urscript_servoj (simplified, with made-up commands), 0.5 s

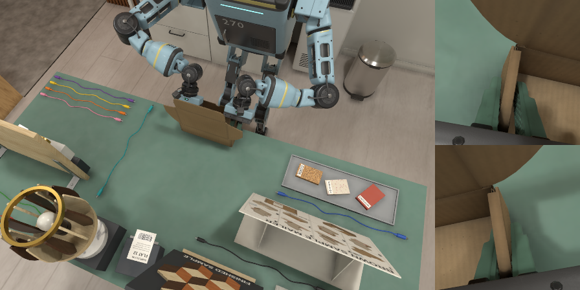R joints 106 32 -107 115 38 -75 96, 523 -112 885, 60 0 -80, 1 -100 0, 9. L joints 69 28 -63 116 20 -93 67, 522 105 897, 63 -1 -78, 0 -100 1, 16. Torso joints 446. Base. Camera 1061 320 1913, -41 -22 -88, -38 92 -6
right: servoj([1.8454, 0.5550, -1.8620, 1.9999, 0.6649, -1.3013, 1.6712])
right: rq_move(233)
left: servoj([1.2046, 0.4936, -1.1061, 2.0234, 0.3518, -1.6236, 1.1707])
left: rq_move(219)
set_torso([0.446])
set_base([0.000, 0.000, 0.0000])

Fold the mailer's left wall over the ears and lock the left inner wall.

right: servoj([1.8391, 0.5546, -1.8701, 2.0028, 0.6399, -1.2994, 1.6780])
right: rq_move(237)
left: servoj([1.2357, 0.4593, -1.1442, 1.9945, 0.3274, -1.7011, 1.1427])
left: rq_move(184)
set_base([0.000, 0.000, -0.0001])
